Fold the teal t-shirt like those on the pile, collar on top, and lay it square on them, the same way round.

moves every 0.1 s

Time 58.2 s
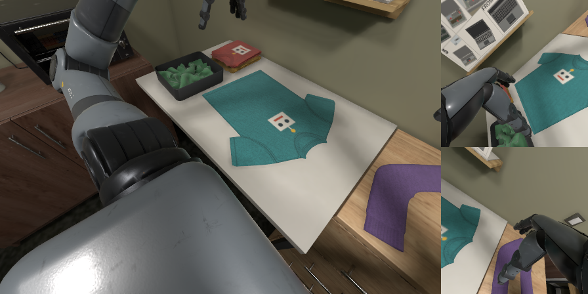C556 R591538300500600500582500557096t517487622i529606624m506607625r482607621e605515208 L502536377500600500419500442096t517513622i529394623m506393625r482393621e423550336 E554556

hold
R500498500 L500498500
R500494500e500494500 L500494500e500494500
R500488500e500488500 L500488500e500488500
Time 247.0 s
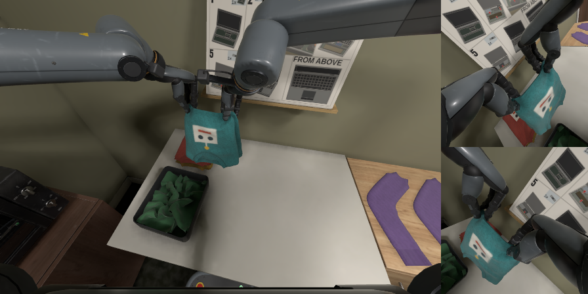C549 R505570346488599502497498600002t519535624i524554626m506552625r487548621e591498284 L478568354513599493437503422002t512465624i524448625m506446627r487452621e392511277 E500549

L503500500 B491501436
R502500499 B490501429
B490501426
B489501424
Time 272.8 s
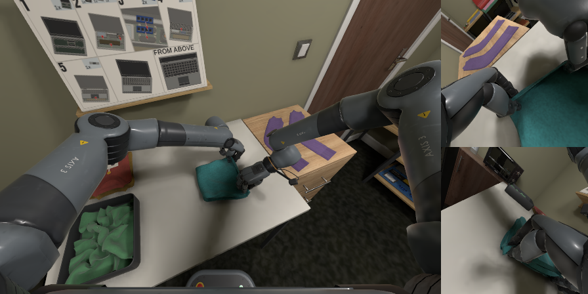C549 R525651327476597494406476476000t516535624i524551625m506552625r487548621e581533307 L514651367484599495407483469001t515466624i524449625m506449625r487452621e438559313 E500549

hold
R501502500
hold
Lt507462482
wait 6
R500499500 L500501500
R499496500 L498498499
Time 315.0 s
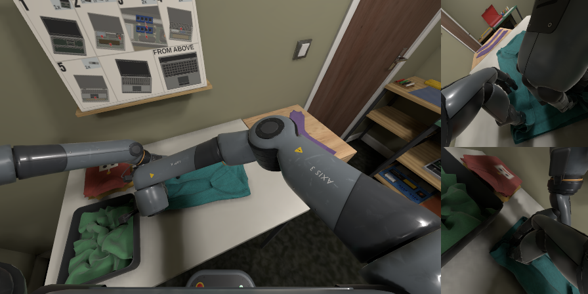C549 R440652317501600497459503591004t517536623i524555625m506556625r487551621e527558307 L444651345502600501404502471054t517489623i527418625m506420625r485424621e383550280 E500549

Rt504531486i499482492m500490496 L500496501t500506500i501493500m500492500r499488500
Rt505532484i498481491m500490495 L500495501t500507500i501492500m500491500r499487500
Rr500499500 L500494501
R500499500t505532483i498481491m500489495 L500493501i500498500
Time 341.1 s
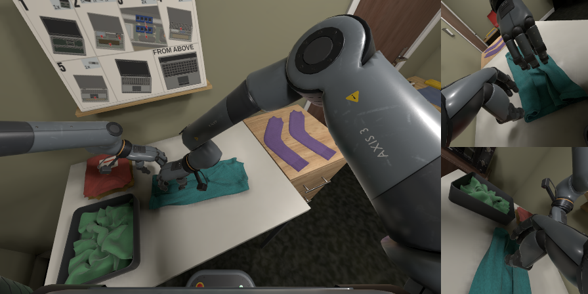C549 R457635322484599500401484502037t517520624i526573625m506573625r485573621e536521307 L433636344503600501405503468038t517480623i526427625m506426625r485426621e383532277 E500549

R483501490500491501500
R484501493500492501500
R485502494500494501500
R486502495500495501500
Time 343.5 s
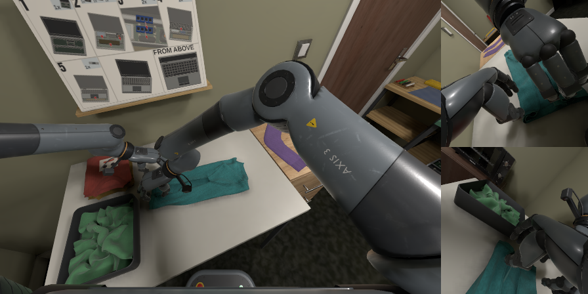C549 R441641317481598496404481479037t517520624i526573625m506574625r485574621e527533307 L434639344503600501405503468038t517480623i526427625m506426625r485426621e384534279 E500549

R502508499500500498500 L503509500
R502509499501500498500 L502510500
R501509500501500498500 L502511500
R500509500501500497500 L502511500
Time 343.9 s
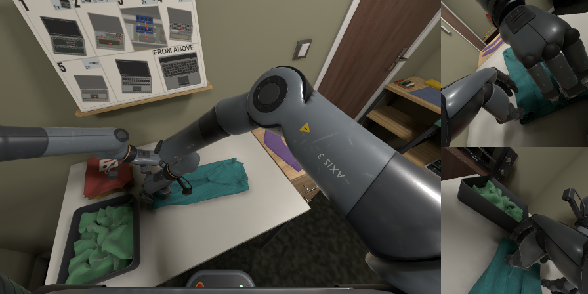C549 R441645317484599497404484478037t517520624i526573625m506574625r485574621e524535306 L435644345503600501405503468038t517480623i526427625m506426625r485426621e384536280 E500549

R500509499501500496500 L501511500
R500509499501500496500 L500510500
R500508499501500497500 L500510500
R500507500501500497500 L501509500
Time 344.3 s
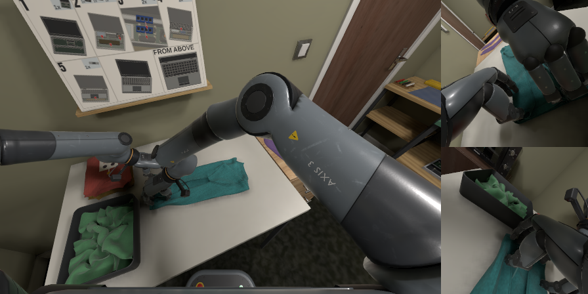C549 R442649316489599498403489478037t517520624i526573625m506574625r485574621e520536304 L436648345503600501405503468038t517480623i526427625m506426625r485426621e385540282 E500549

R500507500 L501508500
R500505500500500499500 L501506500
R501503500500500499500 L500505499
R500501500 Lt500499500m500501499
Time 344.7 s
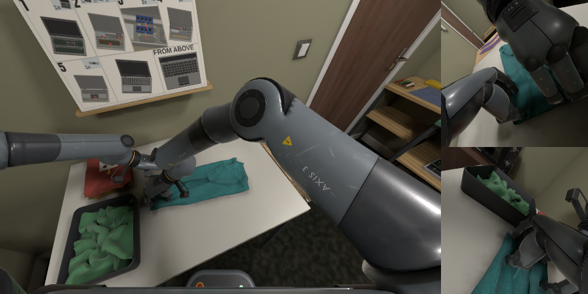C549 R442651317492600498403492478037t517520624i526573625m506574625r485574621e518537304 L436651345503600501405503468038t517481623i526427625m506426625r485426621e385541283 E500549

R500501500t500499500 Li500500499
Lm500501500
hold
Rt500505500i499494500m500495500r500496500 Lt500496500i500504500m500504500r500504500
Li500503500m500505500r500505500
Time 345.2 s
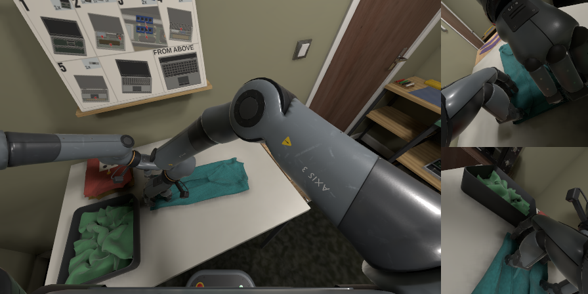C549 R442652317492600498403492478037t517520624i526573625m506574625r485574621e518537304 L436651345503600501405503468037t517480623i526427624m506427625r485426621e385541283 E500549

Rt500505500i499494500m500495500r500495500 Lt500496500i500504500m500505500r500505500
Rt500505500i499493500m500495500r500495500 Lt500496500i500504500m500505500r500505500
Ri499493500m500495500r500496500 Lt500496500m500505500r500505500
Rt500504500i499493500m500495500r500495500 Lt500496500i500504500m500505500r500505500
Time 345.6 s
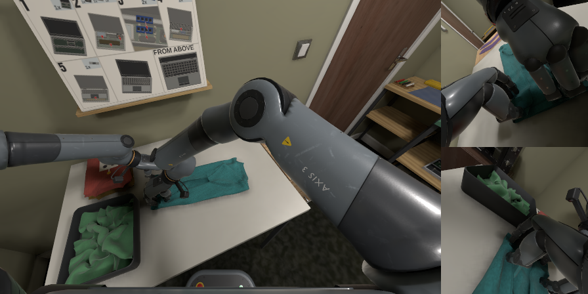C549 R442652317492600498403492478023t517526624i525564625m506567625r486567621e518537304 L436651345503600501405503468029t516477623i525432624m506433624r486433621e385541283 E500549

Rt500505500i499493500m500494500r500496500 Lt501495500i500504500m500505500r500505500
Rt500505500i499493500m500494500r500495500 Lt501495500i500504500m500505500r500505500
Rt500505500i499492499m500494500r500495500 Lt501495500i500504500m500505500r500505500
Rt500506500i499492499m500494500r500495500 Lt500495500i500504500m500505500r500505500
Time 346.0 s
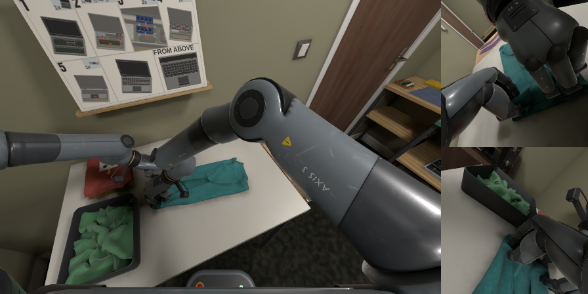C549 R442652317492600498403492478010t517531624i524555625m506559625r486561621e518537304 L436651345503600501405503468019t516474624i525437624m506440625r486440621e385541283 E500549

Rt500506500i499493499m500494500r500495500 Lt500494500i500504500m500505500r500505500
Rt500506500m500494500r500495500 Lt500494500i500504500m500505500r500505500
Rt500507499m500494499r500495500 Lt501493500i500504500m500506500r500505500
Rt500508499m500493499r500495500 Lt501493499i500505500m500506499r500505500
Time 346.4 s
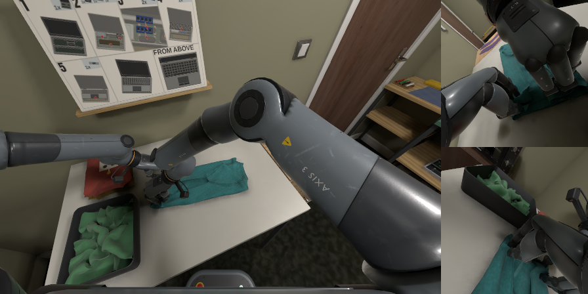C549 R442651317492600498403492478002t516534625i524551625m506554626r487556621e518537304 L436651345503600501405503468012t516470624i525441625m506444625r487445621e385541283 E500549

Rt501514496i499493498m500495498r501492500 Lt501492499i500505500m500507499r500505500
Rt503527489i499484493m500492495 Lt501492499i499505500m500507499r500505500
Rt505539481i498477489m500488493 Lt501497499i499506499
Rt506540479i498477488m500487493 Li499507499m500502499
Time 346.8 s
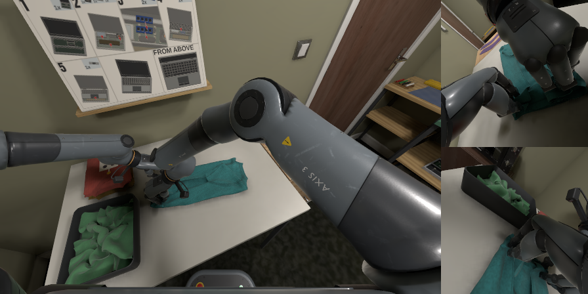C549 R442651317492600498403492478000t516535625i524550625m506552625r487548621e518537304 L436651345503600501405503468005t516468625i524445625m506449626r487452621e385541283 E500549

Rt506540480 Lt501497499i499507499
Lt501493499m500503499
Lt502479494i499509496m500508497
Lt504466486i499516491m500512494
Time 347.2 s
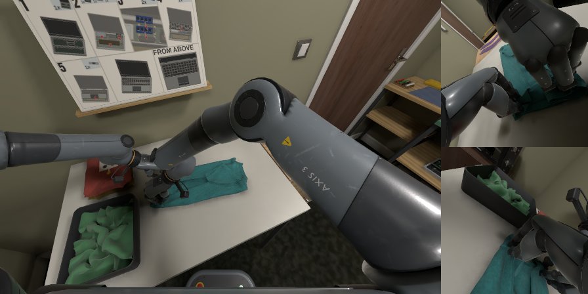C549 R442651317492600498403492478000t516536624i524551625m506552625r487547621e518537304 L436651345503600501405503468003t516468624i524449625m506449626r487452621e385541283 E500549

Lt506460481i498521489m500514492
hold
hold
hold
Lt506461481
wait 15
R499501501
hold
hold
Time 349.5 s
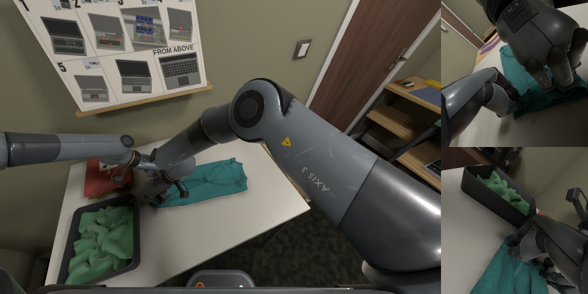C549 R441652317492600498403492478000t516536624i524551625m506552625r487547621e517537304 L436651345503600501405503468002t515466624i524448625m506449626r487452621e385541283 E500549

R501496500 L500499500
R502491500500500501500 L500494500500500500500
R503487500500500502500 L502489500501500500500
R504485500499500502500 L503485500
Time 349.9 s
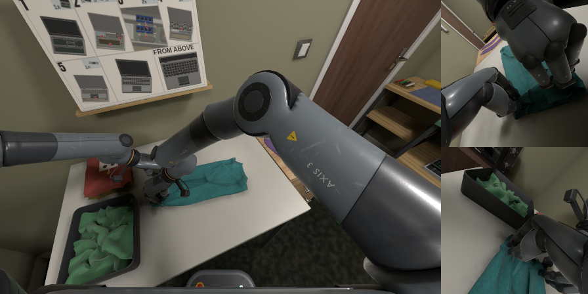C549 R442648316491600498403491478000t516537624i524551625m506552626r487547621e520534304 L436648345503600502405504468001t515466624i524448625m506449626r487452621e385539281 E500549

R505483500499500503500 L505483500501500501500
R506482499499500503500e509486502 L505482500501500501500
R508482500499500503500e506484500 L506482501502500501500
R508483501 L507483501
